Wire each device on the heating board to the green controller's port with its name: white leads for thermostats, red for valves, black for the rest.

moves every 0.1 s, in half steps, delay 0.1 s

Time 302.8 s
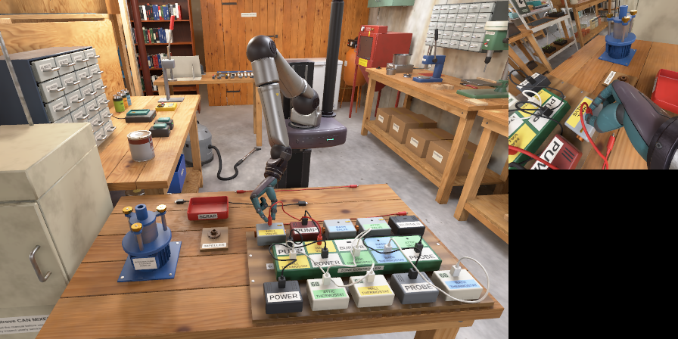C528 R509649450526576440406507467002t516535624i516557625m507545562r490542556l478542551e505528519

hold
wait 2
R503504503t501521492i504478490m500500501
R503506503501500498500t502528488i506471486r500501500
R505510504501504498500t502529487i506471485
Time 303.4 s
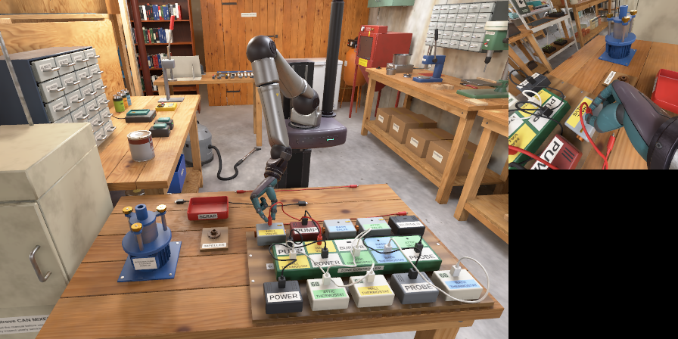C528 R510649450526576440406507467001t516535624i517557625m507545563r490542556l478542551e505529519

R506512502501512498500i505471485
R509516504500524500500
R511518504502536501500
R513520505503544499500e540518449
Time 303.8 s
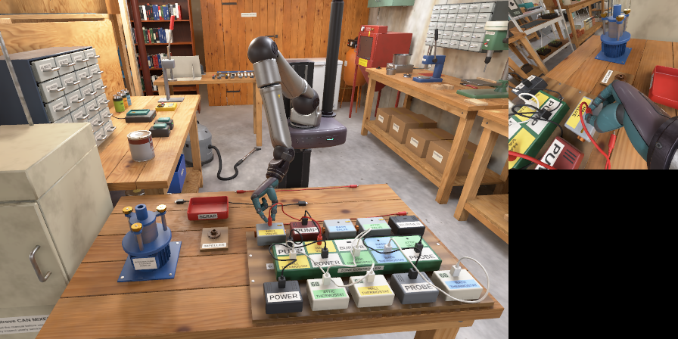C528 R510650450521575438403507476001t517535624i516557625m507545563r490543556l478542551e506529517

R514518503503548499500e539520451
R512518503503548499500
R512518503503542499500
R508514501503516499500
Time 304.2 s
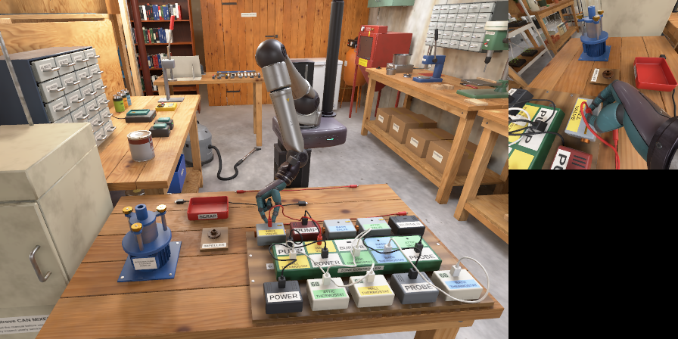C528 R510651451503575434400507503001t517535624i516557625m507545563r490543556l478542551e513531510

R502512501503486499500
R497508501503464499500
R496502500501456498500e463492533
R496498499501456498500
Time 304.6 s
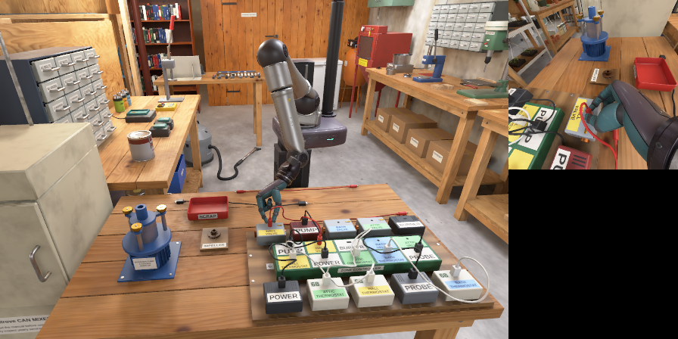C528 R510651451507576435400507496001t517535624i516556625m507545563r490543556l478542551e514531510

R496498499501462498500
R498498499501474498500
hold
R502498501500494500500
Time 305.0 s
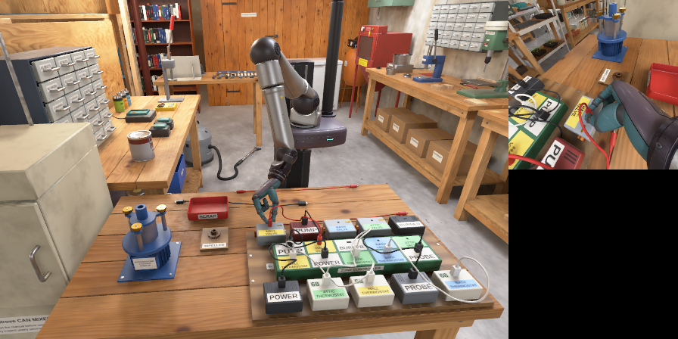C528 R510651451521576438403508477001t517535624i516556625m507545563r490543556l478542551e508530515

hold
Rt503530487m500500499
hold
Re509498495
Re532490485
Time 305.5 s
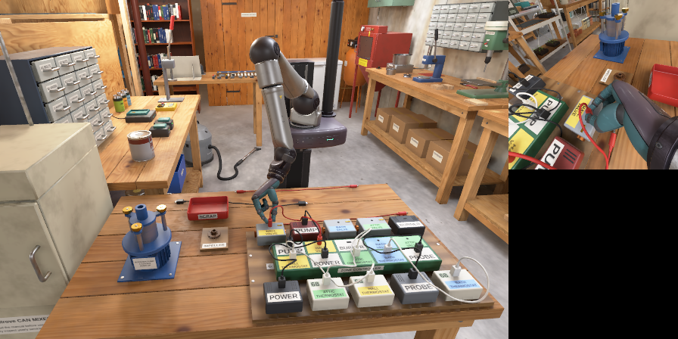C528 R510651450521576438403507475001t516535624i516557625m507545563r490543556l478542551e508529516

Re553484474
Re566484468
Re571486468
Rt503528487i505473486e572488471
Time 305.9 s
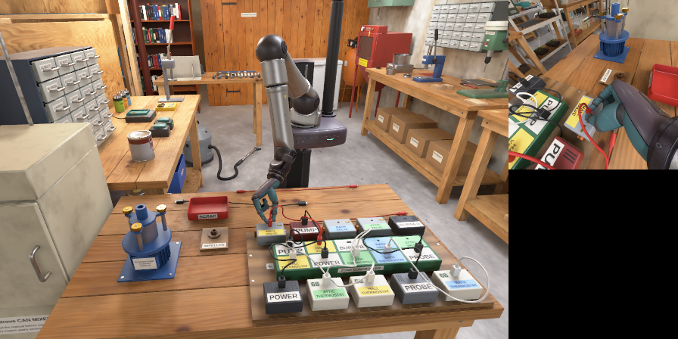C528 R510651450522576438403507475001t516535624i516557625m507545562r490543556l478542551e515527512

Rt501514495i502486495e558492478
R501500503t500499500i500501500
Rt500498500i500502500
Rt500496500i500504500
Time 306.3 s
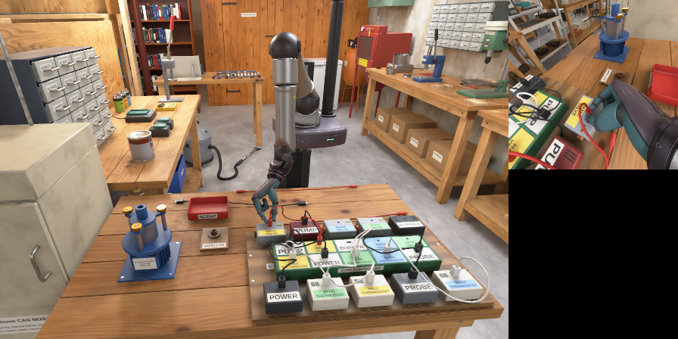C528 R510651450522576438403507475002t516534624i516558626m507545562r490543556l478542551e524526508

Rt499492500i499508500m500499503r500499502l500499502
Ri499509499m500499504r500499504l501498503
Rt499496500i499506500m500499508r500497505l501498505
Ri500502500m499500505r500499506l500499503
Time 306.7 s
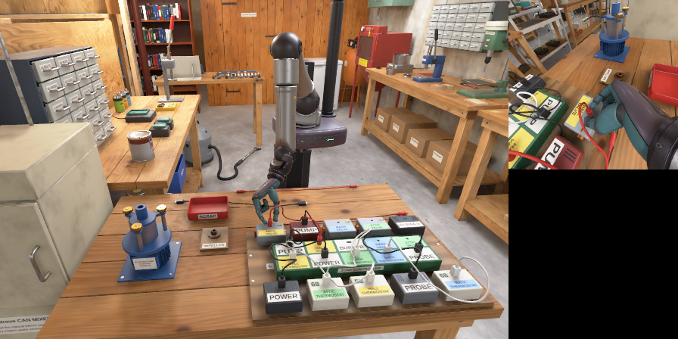C528 R510651451522576439403508475012t516527624i515565625m507544565r490542558l478541553e525526508

Rr500500504
Rm500500502r500501503l500500502
R499488508i500499500m500500502r500500502
R494472521m500500502r500500502
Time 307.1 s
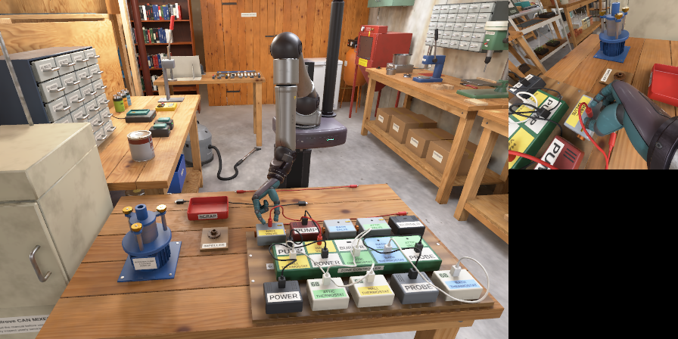C528 R510651451522576438403507475015t515526624i515568625m506544570r490541563l478540556e525526508

R493450534506506496500m500500502l501500502
R495432545516512491500m500500502r500499501
R500432543522516489500m500500502
R506446533520516488500m500500502l500500501
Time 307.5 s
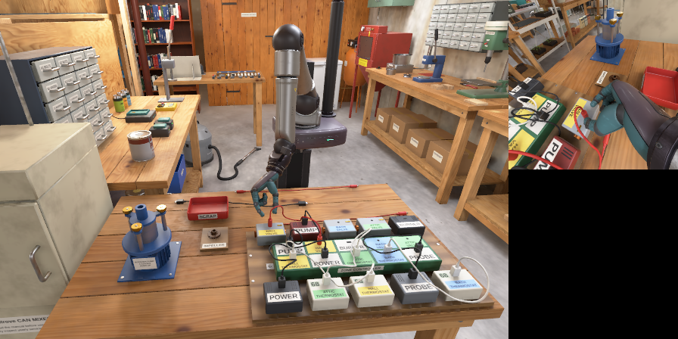C528 R509644455521577440403510478014t515526624i515568625m506544572r490541566l479539558e528518515

R509464521517514490500
R509474514516514491500
R509476514516512491500
R509478516517512490500
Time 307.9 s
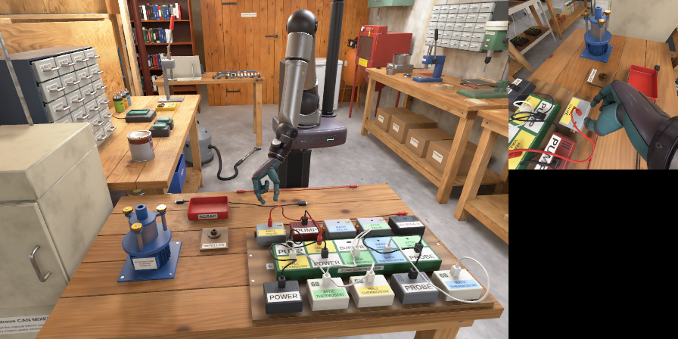C528 R510637460521582447402518489014t515526624i515567625m506544574r490540566l479539559e540510523

R509478516517512490500
R509486516517512490500
R511482511512510492500e669540471
R510476506509508495500e660550476
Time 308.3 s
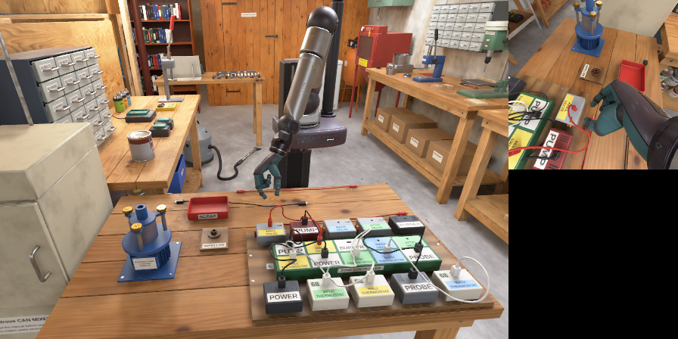C528 R512634463523586455403525498014t515526624i515567625m506544574r490540566l479539559e559509523

R509472504506508496500e633550486
R508476507509510495500
R506480511510510496500
R506484513511510494500
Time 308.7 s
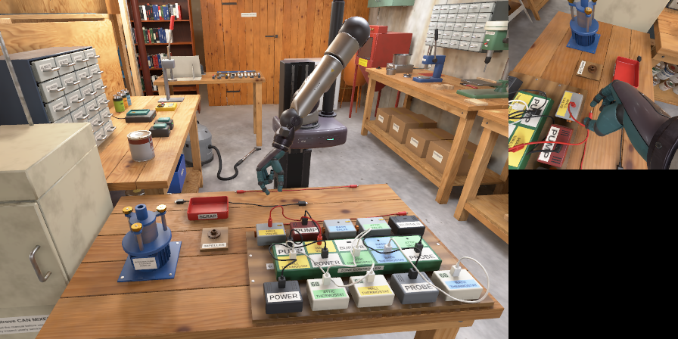C528 R514630464524587458404528504014t515526624i515567625m506544574r490540566l479539559e583517519

R506484513511508494500
R506484513511510494500
R516478524522516487500
R532470539534528479500
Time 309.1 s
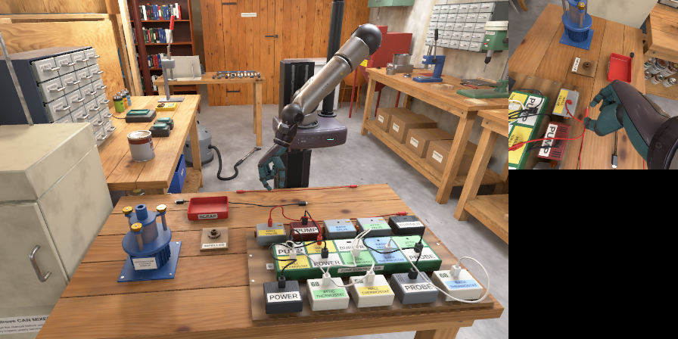C528 R515628466525589462406531512014t515526624i515567625m506544574r490540566l479539559e592522519

R545470555547536474500
R551476566552540473500
R552492568552542471500
R552510568553542470500
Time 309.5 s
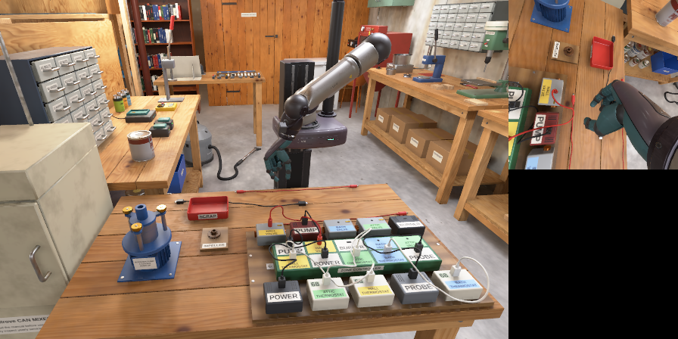C528 R522623474532592478415538536014t515526624i515567625m506544574r490540566l479539559e600529519

R549528565554542468500
R546544562554542468500
R542558556554542468500
R538568550552542467500
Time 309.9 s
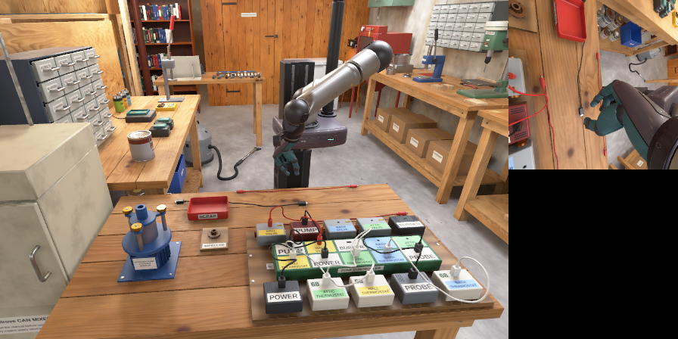C528 R532626486544590497434535567014t515526624i515567625m506544574r490540566l479539559e599534512

R533574546552542467500e444578413
R530578544552542467500e428576415
R527576541549540470500
R523572535543536472500
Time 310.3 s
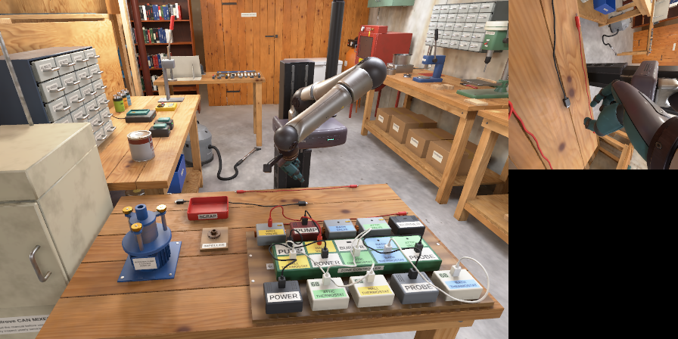C528 R539638494561579510459520589014t515526624i515567625m506544574r490540566l479539559e590546498

R517566528535528477500
R513566520526522484500
R507558514514512491500
R503546508506506496500
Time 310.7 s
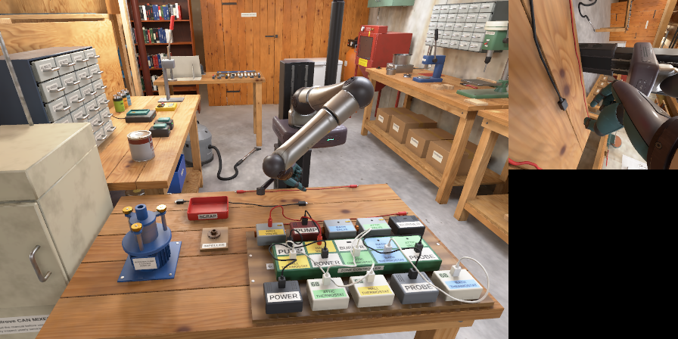C528 R543650499574566514478503598014t515526624i515567625m506544574r490540566l479539559e579559488

R499530504
hold
R499506502500500500500
hold
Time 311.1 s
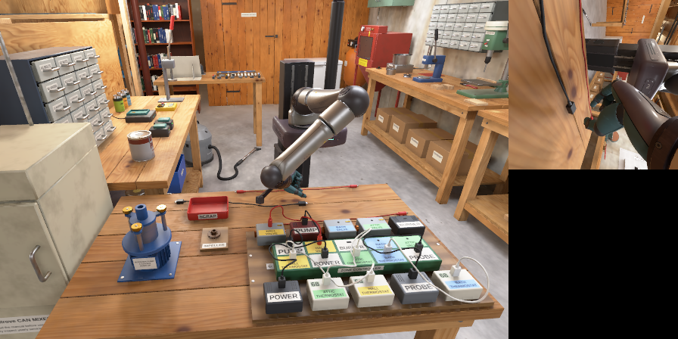C528 R544656500575564514481500598014t515526624i515567625m506544574r490540566l479539559e577564486

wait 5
R497498501
hold
R497500501
hold
hold
hold
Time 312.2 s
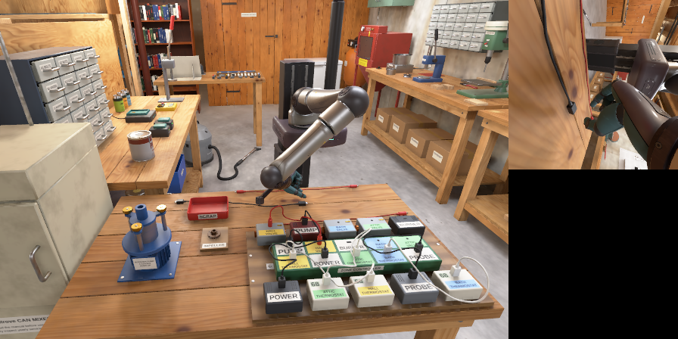C528 R544656500575564514481500598014t515526624i515567625m506544574r490540566l479539559e576564486

R499518502497504501500
R499536502497506501500
R499550502497506501500
R499550502e495538491
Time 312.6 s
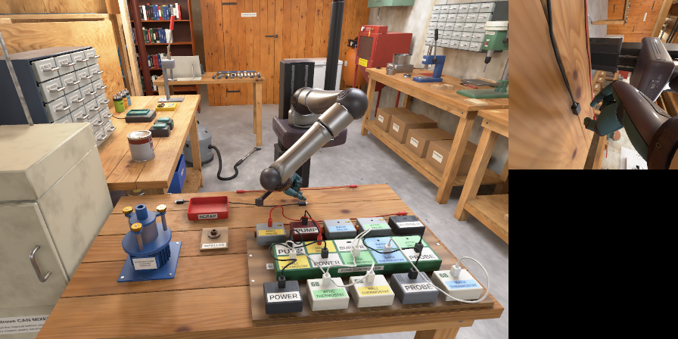C528 R544660500575565512483501599014t515526624i515567625m506544574r490540566l479539559e576565485

R499540502
R499526504
R499512502
hold
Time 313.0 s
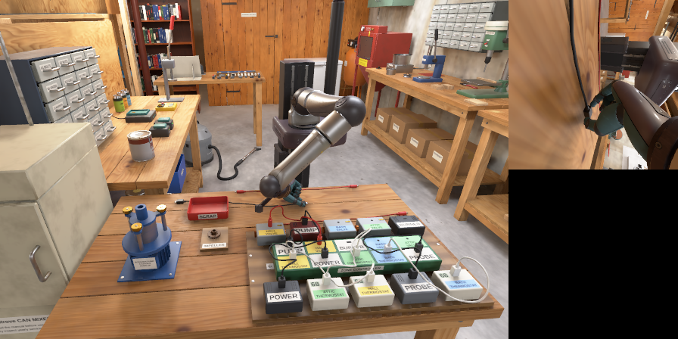C528 R544667500575565511484501599014t515526624i515567625m506544574r490540566l479539559e574571484

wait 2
Rt500504500i500495500
hold
R499500502t500504500i500495500
Rt500504500i500495500
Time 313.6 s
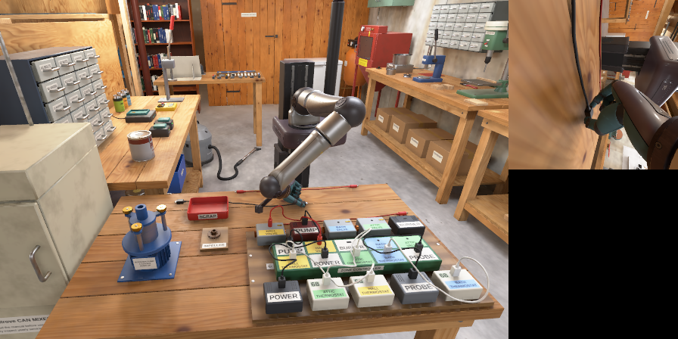C528 R544667500575565511484501599010t515529624i515564626m506544574r490540566l479539559e574571484

Ri501495500
Rt500499500i500498500
Rt500504499i501494498m500500499
Rt501510497i502489496m500500497r500500497l500500498
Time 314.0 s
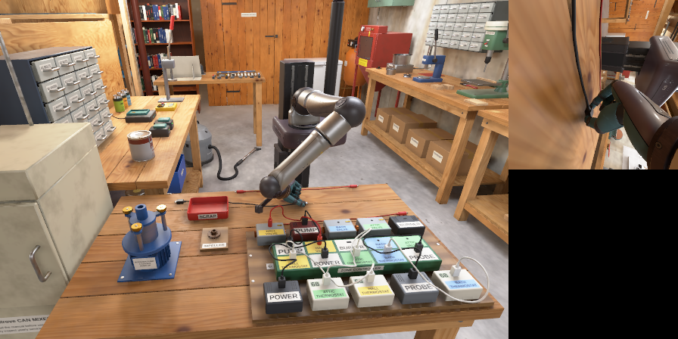C528 R543667500575565511484501599007t515531624i516561626m506544574r490540566l479539559e574571484

Rt501515495i502487495l501500497
Rm500500497r500500497
Rt502515496i502488496m500500497r500500497l501501498
Rt502514496i502487496m500500497r500500497l501500498
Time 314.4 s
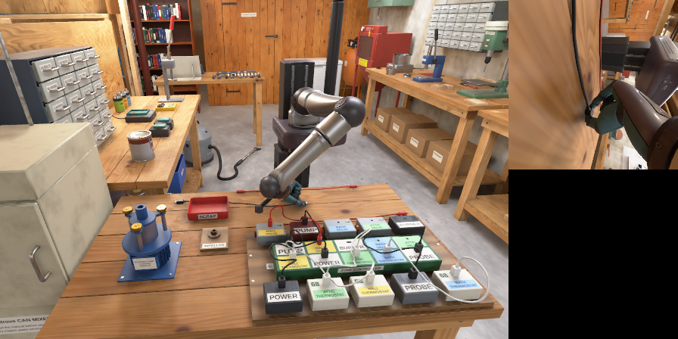C528 R544667500575565511484501599005t515532624i516560625m506544571r490540563l479540557e574572484

R499496502m500500497l500500498
Rm500500497r500500497l500500498
R499488502
R500476504m500500497r500501497l500501498
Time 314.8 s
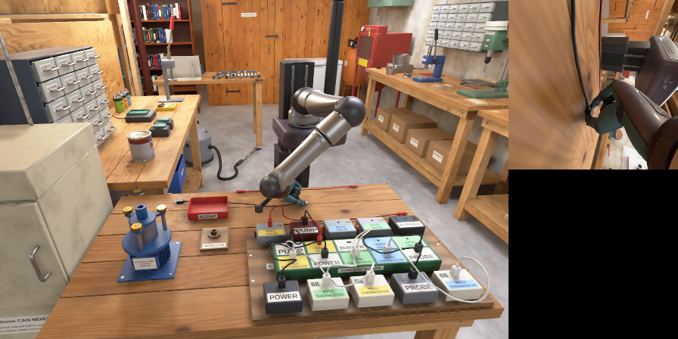C528 R544667500575565511484501599005t515532624i516560625m507544568r490540560l479540554e574571484

R503464520499498502500
R507454546499496504500m500500497l500501498
R521446571497488512500
R541442587496478522500m500501498r500501499e614434560
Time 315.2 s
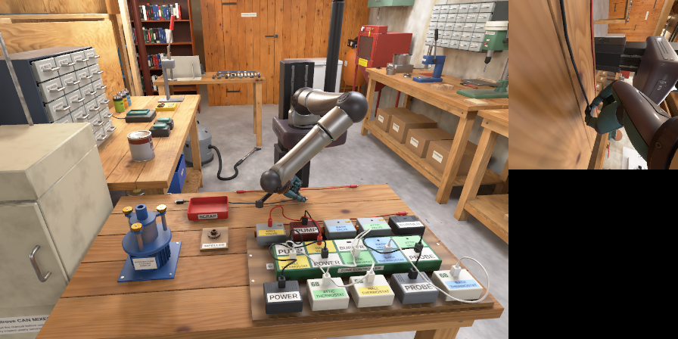C528 R544662503574566512483502599005t515532624i516560625m507544565r490541557l478541552e577567485

R567442585492468531500
R594448572490464535500
R613454552488462536500r499502499l500501499
R626462535486462535500e652432690
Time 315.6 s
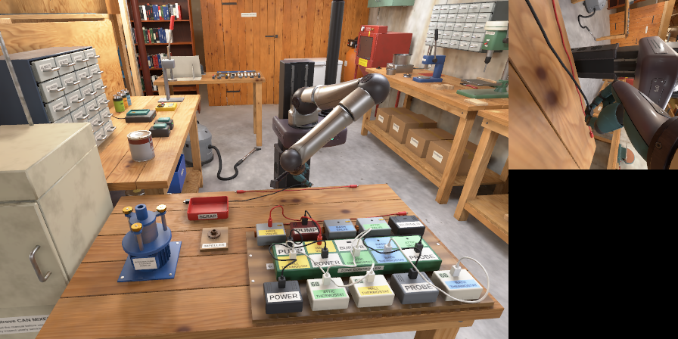C528 R553653517561577519468502595005t515532624i516560625m507545563r490541557l478541551e599554499

R631466522484462535500e629444706
R635470513483464532500e600456708
R635470502481464531500e570466698
R635472491479464530500e547480678
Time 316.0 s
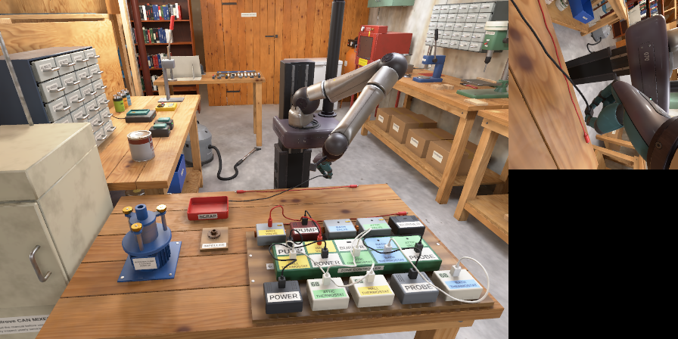C528 R575647521538590523448501585005t515532624i516560625m507545563r490543556l478542551e623543532

R620470468477462530500e534498643
R597470440476462527500e524514596
R559472412474464526500e520528551
R520476390473464526500e519538516
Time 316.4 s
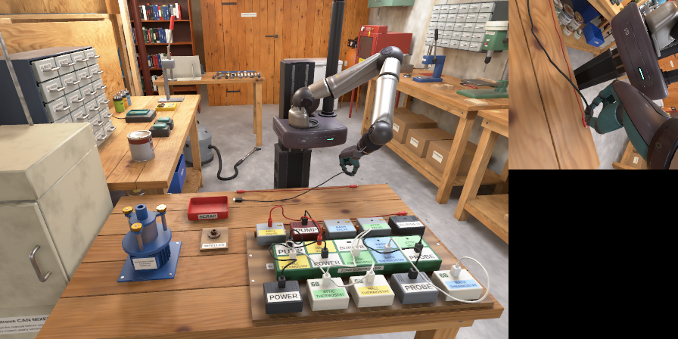C528 R595643516516597517430499571005t515532624i516560625m507545563r490543556l478542551e630542559

R487480381471464523500e520542499
R468482380470464522500e519542490
R459484382468464520500
R454486383467464519500
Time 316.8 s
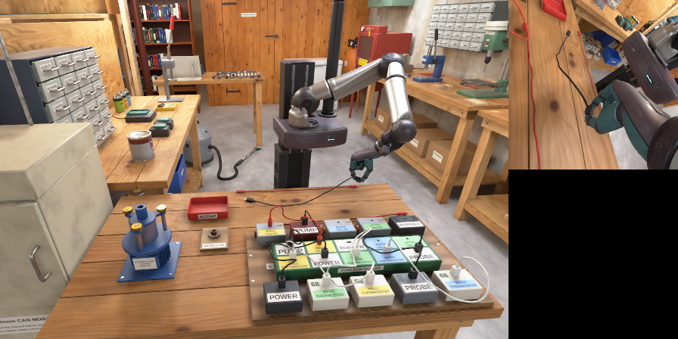C528 R595639496500600502417498555005t515532624i516560625m507545563r490543556l478542551e633548560

R451486381465464518500e523568496
R450486383465464518500e523574496
R450486383464462516500e523584496
R450486383462462513500e517578485
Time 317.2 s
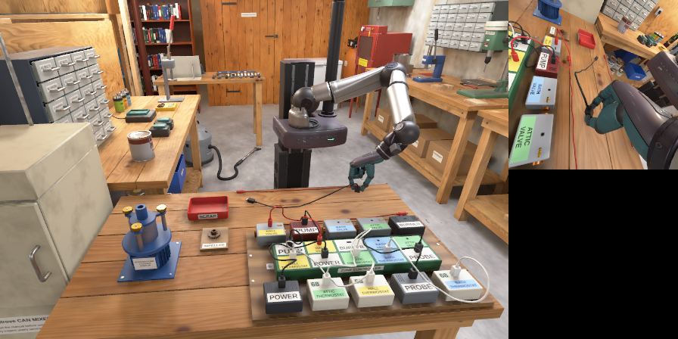C528 R588637475490598482407497537005t515532624i516560625m507545563r490543556l478542551e636558558

R445488383463464511500e513568479
R445488383462464509500
R443492383460464508500
R443496383459464505500
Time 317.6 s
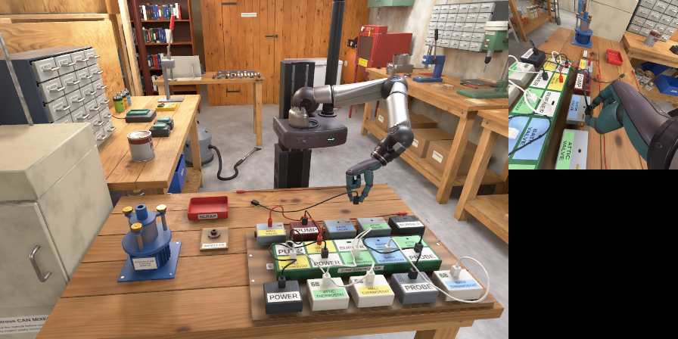C528 R580635454490591460401496517005t515532624i516560625m507545563r490543556l478542551e638569554

R447512395462466504500
R454532415469472503500
R467552444477480499500
R480562470487488499500
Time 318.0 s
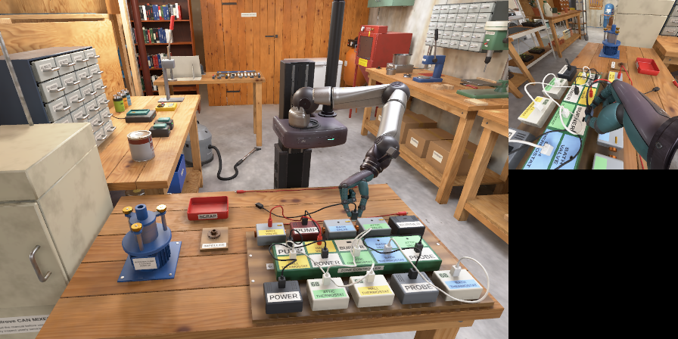C528 R572636434497580440400495498005t515532624i516560625m507545563r490543556l478542551e637573545

R488558491
R494546500
R495530502
R495516502
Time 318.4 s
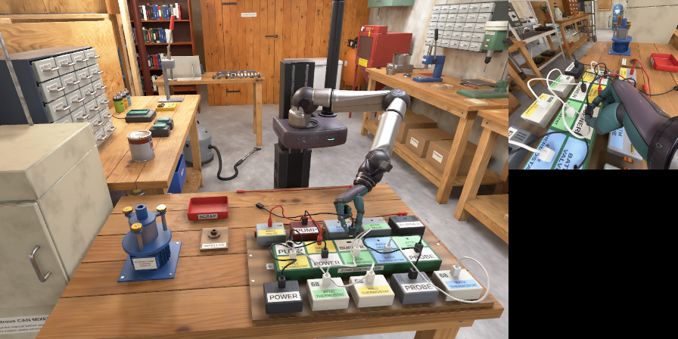C528 R570645430501577436400495493005t515532624i516560625m507545563r490543556l478542551e636579540

hold
hold
hold
hold
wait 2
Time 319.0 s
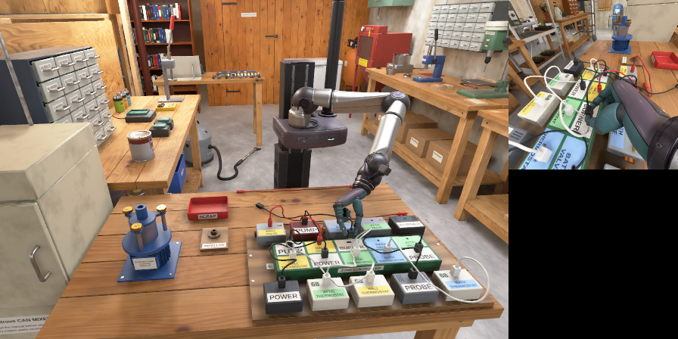C528 R570648430501577436400495493005t515532624i516560625m507545563r490543556l478542551e636581540

hold
R499504502498504499500
R499508502497506501500
R499510502
R497512501t503513496
R497514501
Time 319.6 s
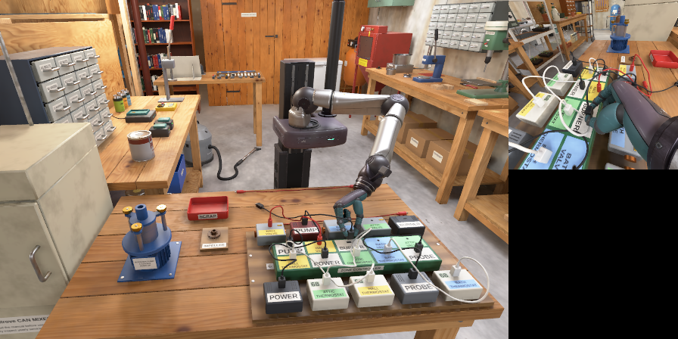C528 R570649430499576435400494495005t515532624i516560625m507545563r490543556l478542551e636584541

R497516501
R497512501
hold
R500506500501500498500
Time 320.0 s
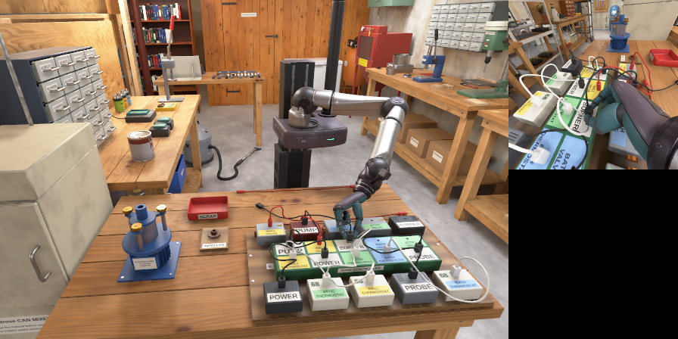C528 R569651430498576435400494495005t518532624i516560625m507545563r490543556l478542551e636586541

Rt499513496i502486495
hold
hold
hold
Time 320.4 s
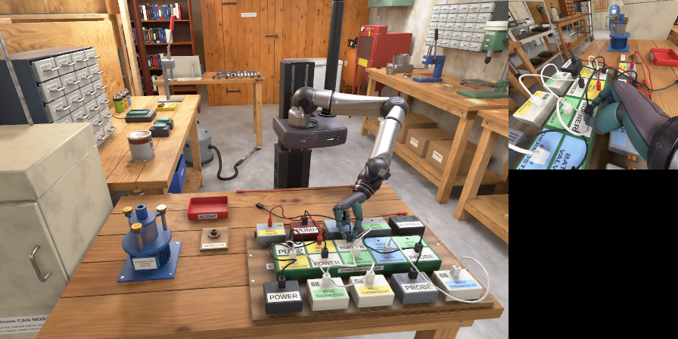C528 R569651430499576435400495495005t518533624i516560625m507545563r490543556l478542551e636586541

R501508503
R504510501
Rt498512497
hold
hold
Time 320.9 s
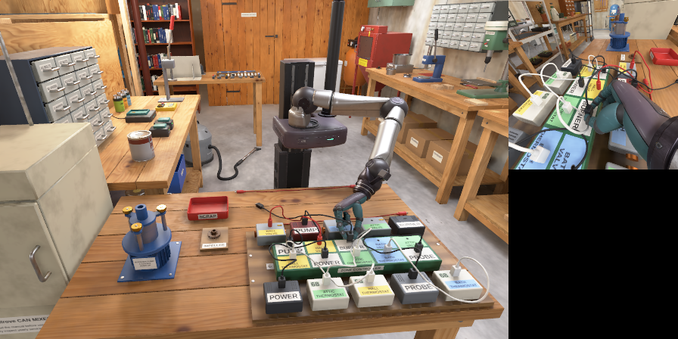C528 R570651430499576435400494496005t518533624i516560625m507545563r490543556l478542551e636586541

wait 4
Rt499521492i505476490m500500501r500500501l501499501
Rt501533485i507466482
R501510503t501534484i508465481
R501512503t501534484i508464480
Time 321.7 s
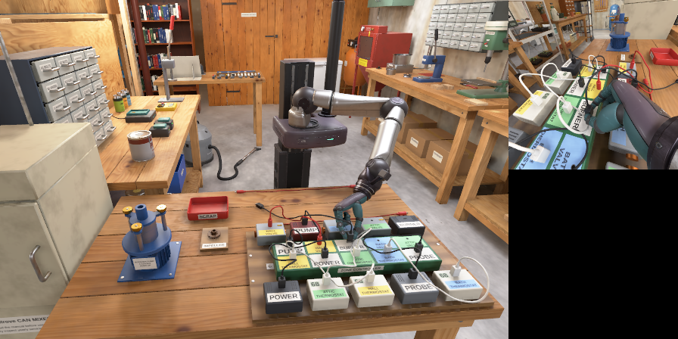C528 R570651430499576435400494496004t517534624i516560625m507545563r490543557l478541551e636586541

R501514503m500500499r500500499
R502516501l500500499
R502516501
hold
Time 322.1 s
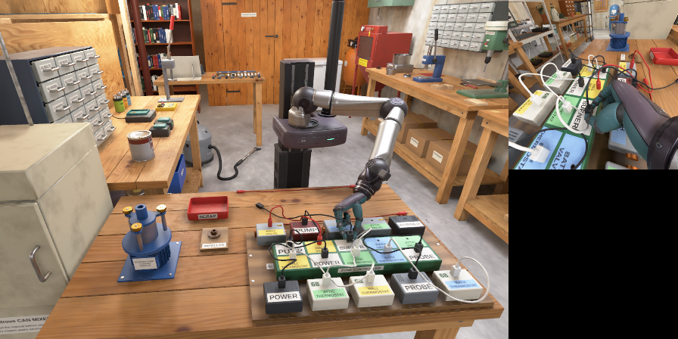C528 R570652430499575434400494496003t518534624i516560625m507545563r490543556l478541551e636587541

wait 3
R500516500t499533484
hold
hold
R503520499501500503500
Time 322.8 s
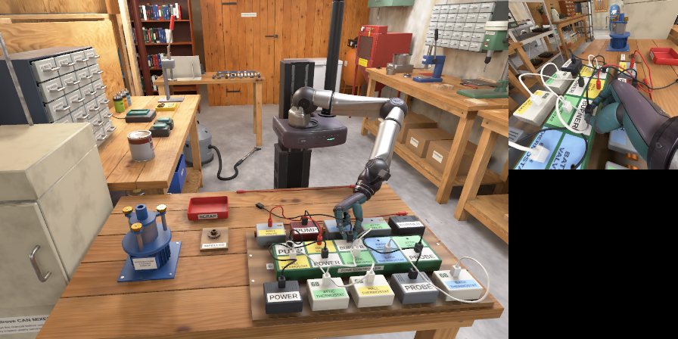C528 R570652430499575434400494495003t517534624i516560625m507545562r490543556l478541551e636587541

R504522500502502505500t502534483r500501500
R504524500502510505500
R504524500504520501500
R504524500503522499500
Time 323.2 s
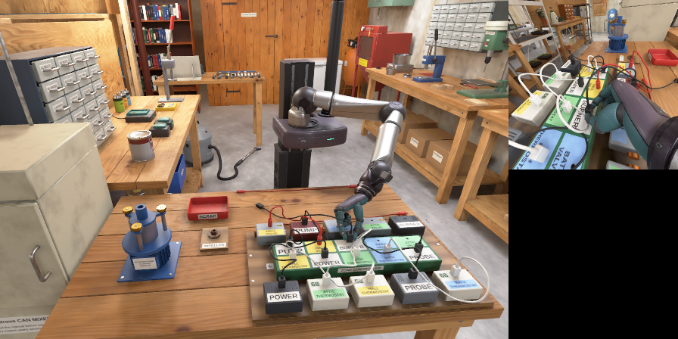C528 R570652430495575434400492498003t517535623i516561625m507545562r490543556l478541551e636591543

R503526499503518499500
R500526500503498499500
R496526499503478499500
R494526500505462498500
